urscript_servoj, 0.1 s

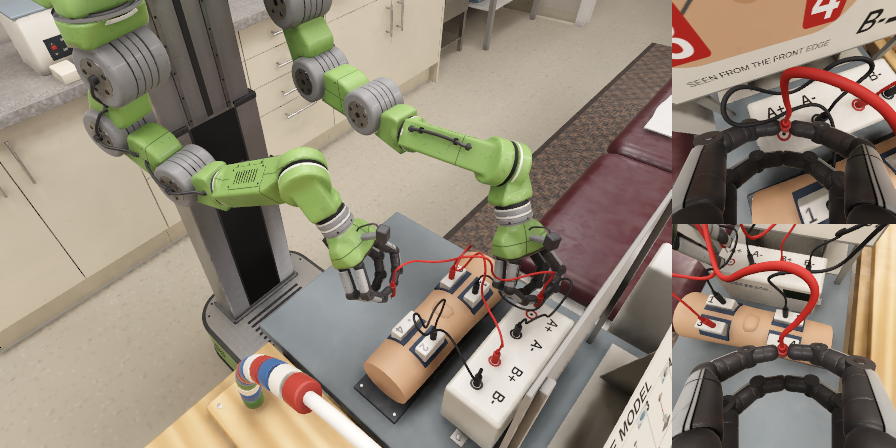R joints -14 -33 84 65 30 -97 118, 561 -78 921, 54 15 -83, 26 -97 0, 7, tips 18 -12 130, 18 11 130, -18 6 129, -18 -6 130. L joints -4 19 53 27 33 -78 93, 748 103 882, 53 -21 -82, -38 -93 -1, 6, tips 18 12 131, 18 -11 131, -18 -6 130, -18 5 130. Torso joints 664. Base. Camera 870 -447 1566, -54 47 -70, 71 70 -7
servoj([-0.2369, -0.5820, 1.4670, 1.1307, 0.5321, -1.6964, 2.0642]) # right
rq_move(241) # right
set_thumb([0.018, -0.012, 0.130]) # right
set_index([0.018, 0.011, 0.130]) # right
set_middle([-0.018, 0.006, 0.129]) # right
set_ring([-0.018, -0.006, 0.130]) # right
servoj([-0.0768, 0.3354, 0.9330, 0.4651, 0.5704, -1.3547, 1.6153]) # left
rq_move(242) # left
set_thumb([0.018, 0.012, 0.131]) # left
set_index([0.018, -0.011, 0.131]) # left
set_middle([-0.018, -0.006, 0.130]) # left
set_ring([-0.018, 0.005, 0.130]) # left
set_torso([0.664])
set_base([0.000, 0.000, 0.0000])

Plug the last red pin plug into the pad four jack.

rq_move(255) # right
set_thumb([0.018, -0.008, 0.128]) # right
set_index([0.018, 0.005, 0.127]) # right
set_middle([-0.018, 0.002, 0.127]) # right
set_ring([-0.018, -0.001, 0.127]) # right
servoj([-0.0776, 0.3310, 0.9182, 0.4625, 0.5556, -1.3415, 1.6070]) # left
rq_move(255) # left
set_thumb([0.018, 0.007, 0.128]) # left
set_index([0.018, -0.003, 0.127]) # left
set_middle([-0.018, 0.000, 0.127]) # left
set_ring([-0.018, -0.001, 0.127]) # left
set_base([0.000, 0.000, 0.0001])
